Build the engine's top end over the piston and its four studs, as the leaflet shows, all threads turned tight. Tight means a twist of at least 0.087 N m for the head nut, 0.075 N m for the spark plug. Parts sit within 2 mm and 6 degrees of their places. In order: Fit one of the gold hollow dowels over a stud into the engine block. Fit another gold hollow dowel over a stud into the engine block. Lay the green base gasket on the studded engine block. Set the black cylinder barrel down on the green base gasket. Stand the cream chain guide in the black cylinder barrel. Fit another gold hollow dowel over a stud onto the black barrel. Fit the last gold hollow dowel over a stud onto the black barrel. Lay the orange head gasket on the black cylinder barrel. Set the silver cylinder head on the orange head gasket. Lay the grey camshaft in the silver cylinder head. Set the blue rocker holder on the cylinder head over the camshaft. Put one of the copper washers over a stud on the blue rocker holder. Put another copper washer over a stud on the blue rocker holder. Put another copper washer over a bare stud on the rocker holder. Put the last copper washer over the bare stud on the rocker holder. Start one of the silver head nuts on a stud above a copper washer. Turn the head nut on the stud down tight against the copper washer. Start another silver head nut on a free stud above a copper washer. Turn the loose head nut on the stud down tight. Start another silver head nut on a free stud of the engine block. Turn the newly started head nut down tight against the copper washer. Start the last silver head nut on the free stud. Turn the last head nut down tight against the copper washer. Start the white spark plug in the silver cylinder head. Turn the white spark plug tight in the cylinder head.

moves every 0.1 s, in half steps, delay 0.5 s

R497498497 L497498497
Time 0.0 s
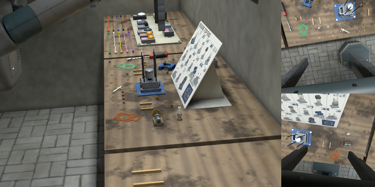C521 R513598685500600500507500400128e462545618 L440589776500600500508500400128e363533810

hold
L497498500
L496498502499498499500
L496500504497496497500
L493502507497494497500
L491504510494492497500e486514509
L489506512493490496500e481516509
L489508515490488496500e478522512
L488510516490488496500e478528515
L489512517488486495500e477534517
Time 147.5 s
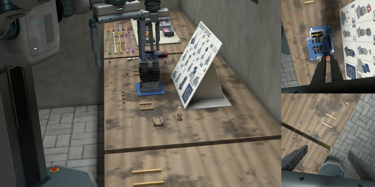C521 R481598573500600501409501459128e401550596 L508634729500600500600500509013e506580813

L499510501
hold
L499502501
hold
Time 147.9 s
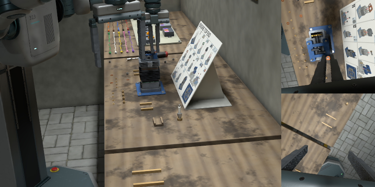C521 R481598573500600501409501459128e401550596 L508636729500600500600500509013e506581813

hold
L499500501500500500510
L499500501500500500506
hold
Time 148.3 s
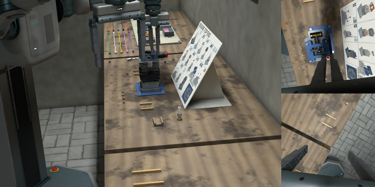C521 R481598573500600501409501459128e401550596 L508638729500600500600500509013e506582813

hold
L499488501
L499468501
L497448500
L497440500
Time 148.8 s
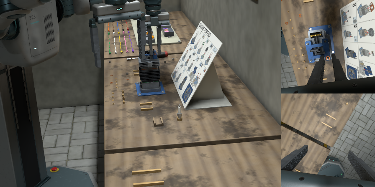C521 R481598573500600501409501459128e401550596 L508638729500600500600500509019e506582813

L497448500
L499462501
L499476501
hold
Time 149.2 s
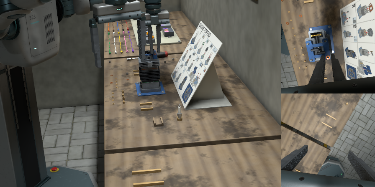C521 R481598573500600501409500459128e401550596 L508637729500600500600500509019e506581813

hold
hold
hold
B498497500
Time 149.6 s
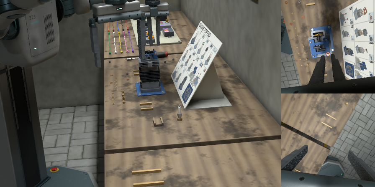C521 R481598573500600501409501459128e401550596 L508627729500600500600500509019e505577812

B492490500
B484479501
B475468501
B468459501
B464453501
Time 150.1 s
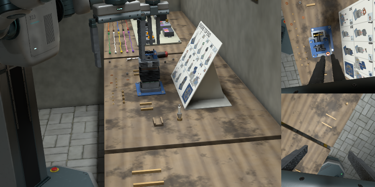C521 R481598573500600501409500459128e401550596 L508627729500600500600500509019e505576812

B462450502
B462451502
B465455501
B470461501
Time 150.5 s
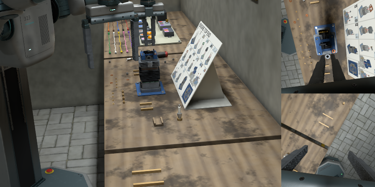C521 R473598569500600500409500458128e392550591 L500627725500600500600500509019e496576808

B476469501
B484479500
B492490500
hold
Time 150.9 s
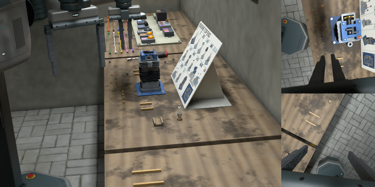C521 R449598557500600501409501458128e369550580 L475626713500600500600500509019e473576797

hold
hold
hold
hold
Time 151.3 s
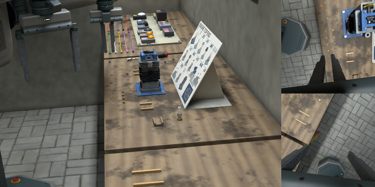C521 R435598550501600501409501458128e355550572 L461626706500600500600500510019e457576789

hold
hold
hold
hold
